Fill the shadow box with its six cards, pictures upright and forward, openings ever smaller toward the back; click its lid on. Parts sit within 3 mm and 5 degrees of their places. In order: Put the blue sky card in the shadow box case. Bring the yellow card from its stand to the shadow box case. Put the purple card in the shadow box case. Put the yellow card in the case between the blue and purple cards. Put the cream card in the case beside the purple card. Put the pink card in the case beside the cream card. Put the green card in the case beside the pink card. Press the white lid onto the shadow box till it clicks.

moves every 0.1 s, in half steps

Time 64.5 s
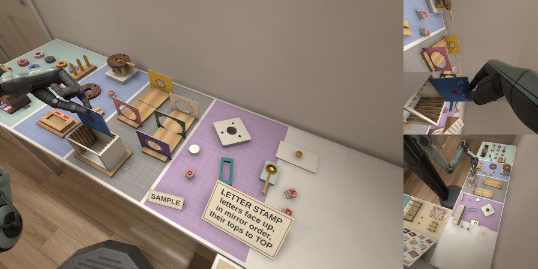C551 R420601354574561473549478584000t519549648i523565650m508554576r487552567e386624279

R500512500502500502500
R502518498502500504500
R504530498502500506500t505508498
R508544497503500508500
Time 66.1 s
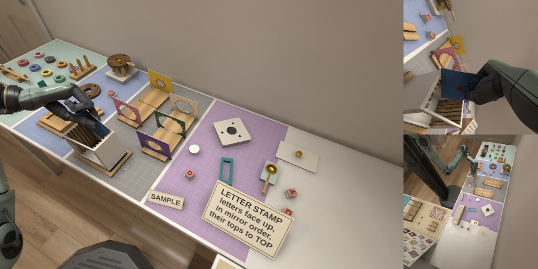C551 R422614354568571479552475582000t521547649i523566650m508555575r487552567e389626270

hold
R500500498m501499500
Rt500503499
Ri500498499
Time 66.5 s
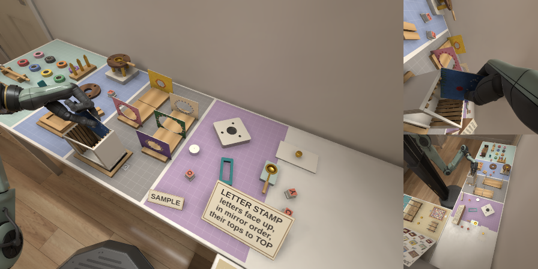C551 R422614354568570478552475582000t521547649i523566650m508554575r487552567e389626270

Rt500503499
hold
Rt500503499m499500501
hold
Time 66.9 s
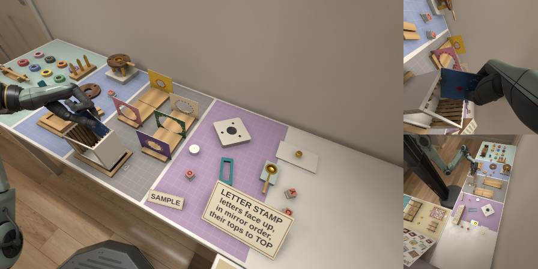C551 R422614354568570478552476582000t521547649i523566649m508554575r487552567e389626270

Rt500504499i500497499
R500500500
R500498500
R500496500
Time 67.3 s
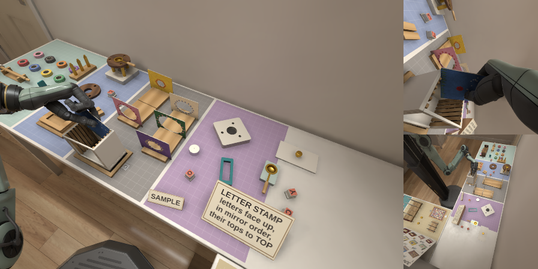C551 R422614354568570478552476582000t521548649i522566649m508555576r487552567e389626270

R500494500
R498494502t501504499i501496499m500500499
R498494502
R500496500
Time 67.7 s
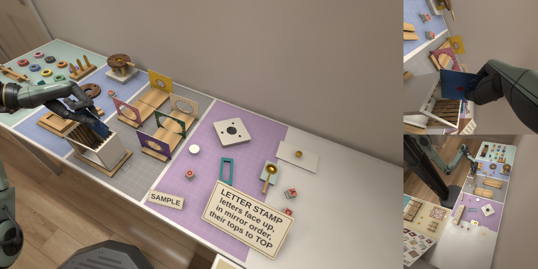C551 R422612354568570478552476582000t520548649i523566650m508554575r487552567e389625271

R500494500
R500494500t502503499
R498492500i501496499
R498492502t502504499
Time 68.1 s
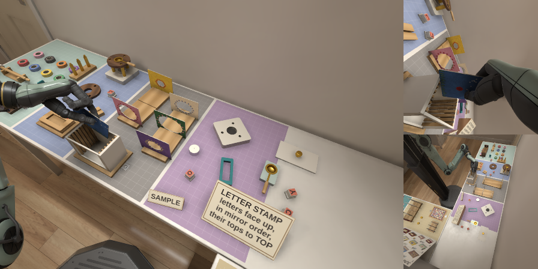C551 R422611354568570478551476582000t521548649i523565650m508554575r487552567e389625272

R500490502i500496499
R500492500
hold
hold
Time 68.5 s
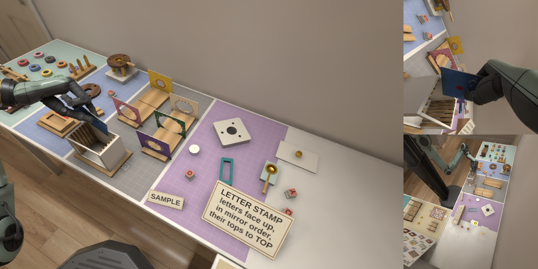C551 R422609354568570478551476582000t521548649i523565650m508554575r487552567e388625273

hold
R500494500498500494500
R500488500493500491500t501505499
R500484500487500485500
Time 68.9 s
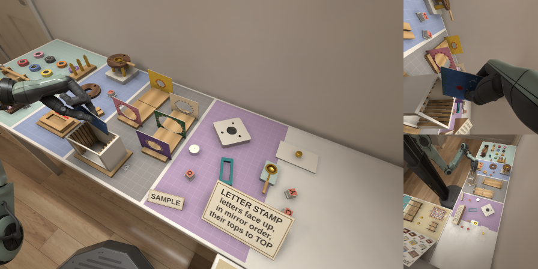C551 R422608354571567476551476583000t521548649i523565650m508554575r487552567e388625274

R500484500482500477500
R500486500482500473500
R500486500480500472500
R500490500480500474500t501505498i501496498
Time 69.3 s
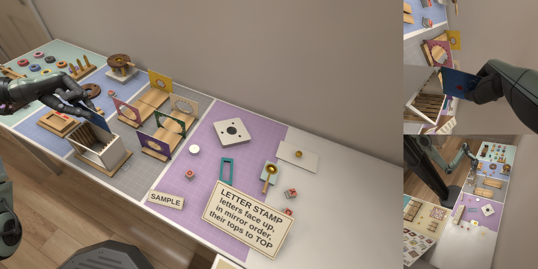C551 R423604353582548468546478586000t521548649i523565650m508554575r487552567e387625275

R502494500482500475500
R502498498484500479500
R500502498489500485500
R500504500493500491500
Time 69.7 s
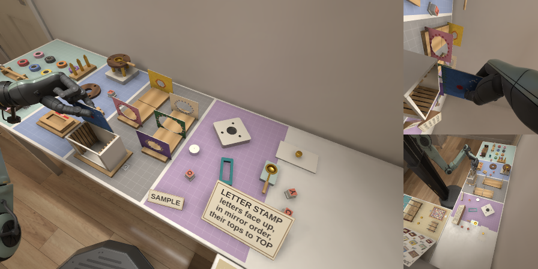C551 R423602353588531463543482588000t521548649i523565649m508554575r487552567e387625274

R500504500496500494500
hold
hold
R500502500496502502500
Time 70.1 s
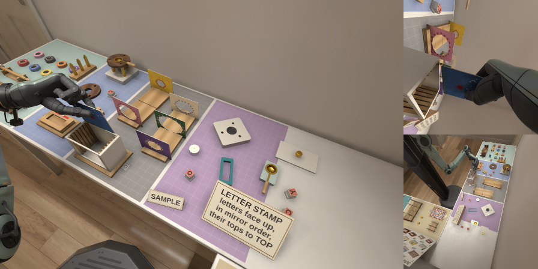C551 R423603353589528463543482589000t521548649i523565649m508554575r487552567e387625273

R498506500492502505500
R496506502494502504500
R498506500496502504500i500495499
Rt500505499
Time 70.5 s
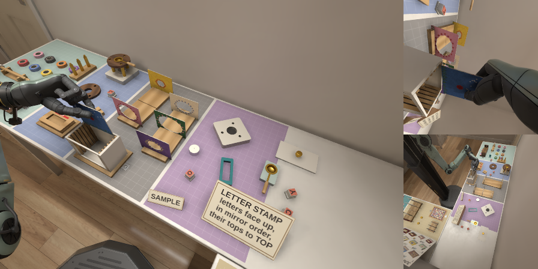C551 R423604353587529460545487589000t521548649i523566649m508554575r487552567e386625275

R500500500
hold
hold
hold
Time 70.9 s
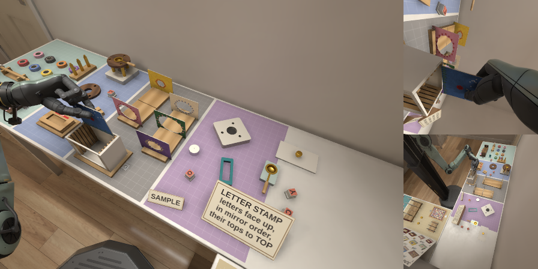C551 R423604353587529460545488589000t521548649i522565650m508554575r487552567e386625275

R500502500498498500500
R502502502496498500500
R502506502t501505498
R500510500
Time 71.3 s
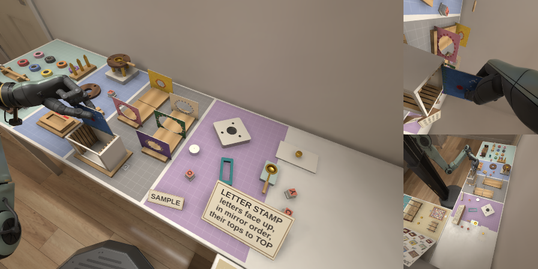C551 R423605353587529460544490589000t521548649i522565650m508554575r487552567e386625275

R498510500i501495498
R496508500
R498510500
R502514500502500502500
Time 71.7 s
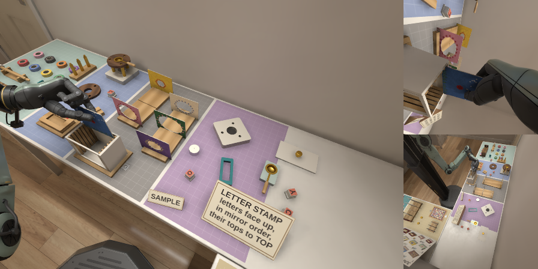C551 R422608353587529460544489589000t521548649i523565649m508554575r487552567e386625274

R504514500502500504500i501496499
R504514498
R502510498500500502500t501506499
hold
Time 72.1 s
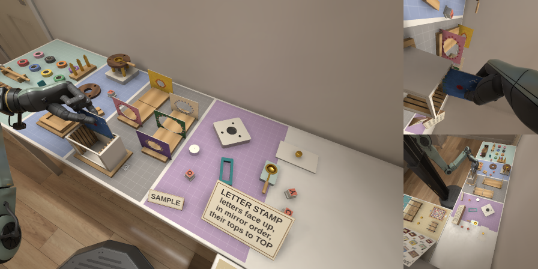C551 R423610353587531461544489589000t521548649i523565650m508554575r487552567e387625273

hold
hold
R502508500502500504500
R504520498504500506500t501505498i500495498
R504536498502500506500
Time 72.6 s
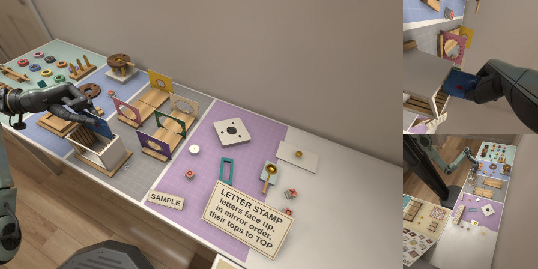C551 R423612353586533461545489589000t521548649i523565650m508554575r487552567e387625272

R504546498502498504500
R502542500
R500532500500500502500t501504498i501497498
R500520500t501500498i500502498
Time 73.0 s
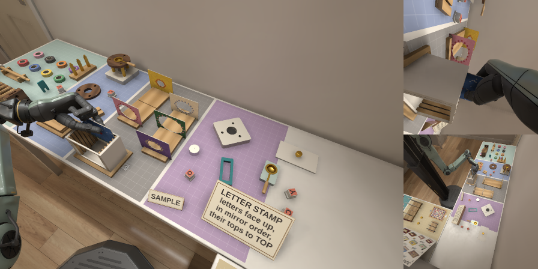C551 R424621353585535462544489589000t521548649i523565649m508554575r487552567e389626269

R500512500t500493498i499507498m500497504r500498505
R500506500t499491499i498509500m500498509r500496508
Rt498491500i498508501m500499506r500497508
Rt499495501i499504502m500501509r500499506
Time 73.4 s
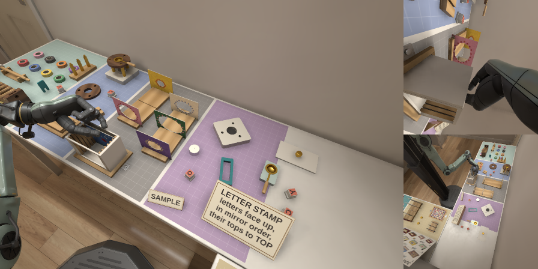C551 R424623353585535462544489589004t521540647i521575648m508552582r487549575e389626269

Ri500500502r500500504
Rt499500501m500500506r500500503
hold
R500498500m500500501
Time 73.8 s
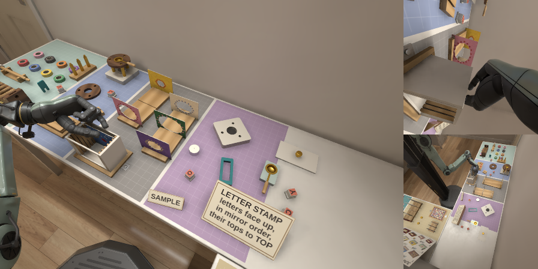C551 R424623353585536462544489589006t519538648i521575650m508552589r487548579e389626269

R502486502
R502472506
R512462525502500502500
R522460548506500503500
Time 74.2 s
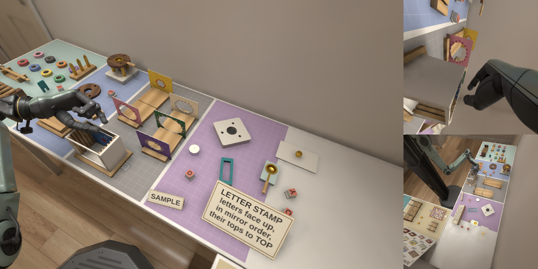C551 R425618355585536462544489589006t519538648i521575650m508552589r487548579e388625272

R532474572506502505500
R539492585507502507500
R542498591509500509500
R542498591511498509500
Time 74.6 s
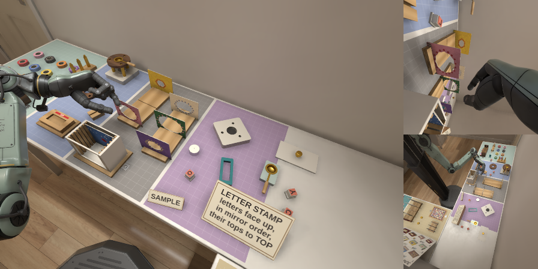C551 R433614373582543463547487587006t519538648i521575650m508552589r487548579e387621288

R540498591511498509500
R540500591509500509500
R542500591509500507500
R542500591509498507500
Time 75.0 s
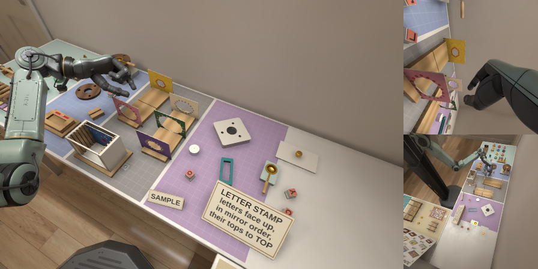C551 R442614393579550464549484586006t519538648i521575650m508552589r487548579e390614304

R542500591511498509500
R542500591511498509500
R540500591511498509500
R540502591511498509500
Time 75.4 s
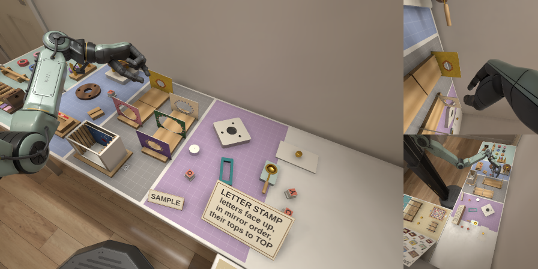C551 R451614413576557468550482585006t519538648i521575650m508552589r487548579e394603320

R539502587509498509500
R537504581509498509500
R528514566509498507500
R520528548506498505500
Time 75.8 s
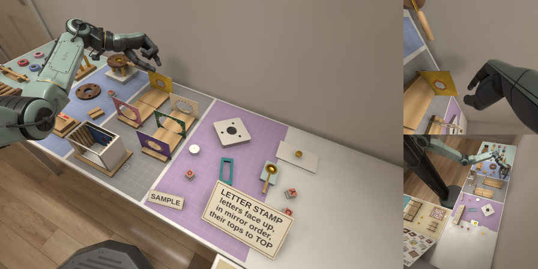C551 R459616430572563471551480583006t519538648i521575650m508552589r487548579e398589334

R510530527
R503522512
R498516502
R500508500502500500500
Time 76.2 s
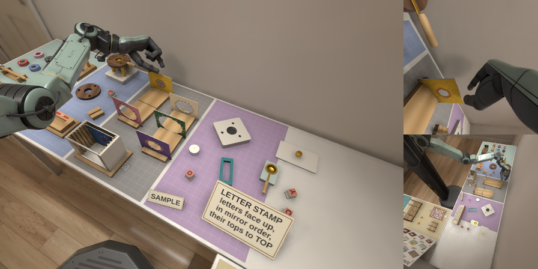C551 R460620434571564472551480583006t519538648i521575650m508552589r487548579e399585337

hold
R500502500
hold
hold
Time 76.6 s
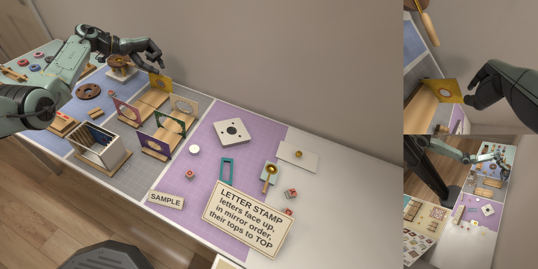C551 R460621434571564472551479583006t519538648i521575650m508552589r487548579e399586337

R498506498
R496514498t500501500i500498500
R498522498t500504500i500494500
R498526498
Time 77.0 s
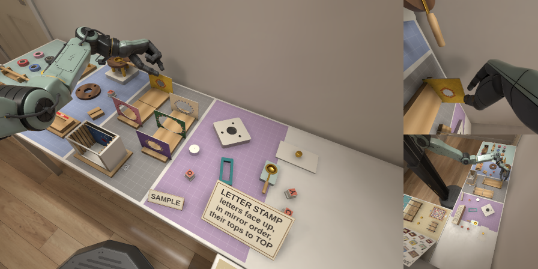C551 R460624434571564472551479583004t519540648i521572651m508552589r487548579e399586336

R500524498t500504500i500494500
R500514500t500504500i501494500
R500506500i501494500
Rt500504500i501495499
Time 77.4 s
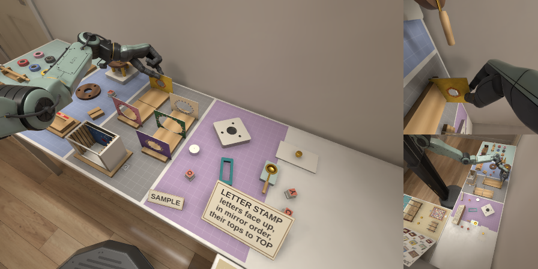C551 R459628434571564472551479583000t520544648i522566651m508552589r487548579e399586337

Rt500504500
Rt500501499i500497499
Rt501504498i501494498m500500499r500500499
Rt501507497i502489497m500500496r500500496
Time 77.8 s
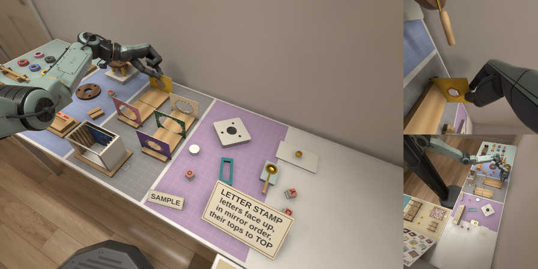C551 R459628433571564472551479583000t519545648i522563650m508552589r487548579e399586336

R500496500t501509497
R500484500t501509497m500500496r500500496
R500468500t501510497i501490497m500500496r500500497
R500442498i501491497m500500496r500500497
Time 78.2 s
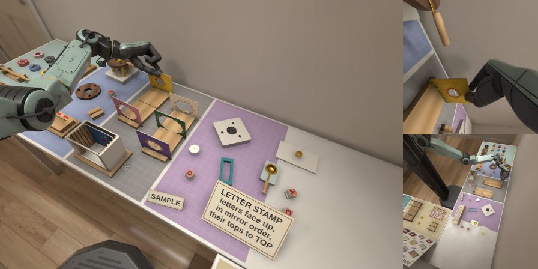C551 R459624434571564472551479583000t520545648i523561650m508553584r487549574e399586336

R498420494m500500496r500501497
R491406483
R483408469498500500500m500500496r500501497
R476424452498500498500
